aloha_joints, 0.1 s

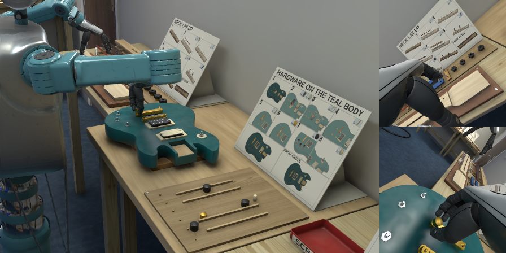R joints 106 38 -108 114 97 -40 -12, 422 -50 943, 0 -2 -100, 13 99 -2, 22, tips 15 28 124, 24 65 125, 6 65 126. L joints 51 77 -25 137 68 -87 51, 420 318 1049, 0 0 -100, -100 0 0, 96, tips 15 12 123, 21 -106 124, 4 -106 125. Torso joints 287. Base. Camera -294 -1509 1612, 49 77 -41, 85 -53 1
[0.895, 1.349, -0.432, 2.388, 1.182, -1.515, 0.888, 1.00, 0.015, 0.012, 0.123, 0.021, -0.106, 0.124, 0.004, -0.106, 0.125, 1.845, 0.665, -1.884, 1.984, 1.700, -0.696, -0.212, 0.23, 0.015, 0.028, 0.124, 0.024, 0.065, 0.125, 0.006, 0.065, 0.126, 0.287, 0.000, 0.000, 0.000]

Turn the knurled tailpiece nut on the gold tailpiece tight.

[0.889, 1.351, -0.433, 2.387, 1.180, -1.509, 0.887, 1.00, 0.015, 0.012, 0.123, 0.021, -0.106, 0.124, 0.004, -0.106, 0.125, 1.697, 0.613, -1.706, 1.801, 1.972, -0.946, -0.798, 0.23, 0.015, 0.028, 0.125, 0.024, 0.065, 0.125, 0.006, 0.066, 0.125, 0.287, 0.000, 0.000, 0.000]
